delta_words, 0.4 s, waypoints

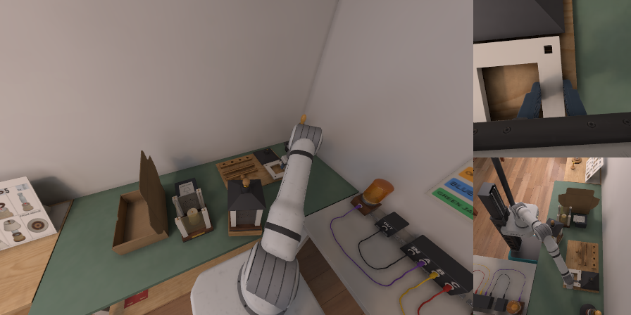R 327 768 760, -10 96 24, 92 0 38, 30. Base. Camera 799, 0 67 74, 100 0 0

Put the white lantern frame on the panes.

R up 11 near 1 close 29 B500500500
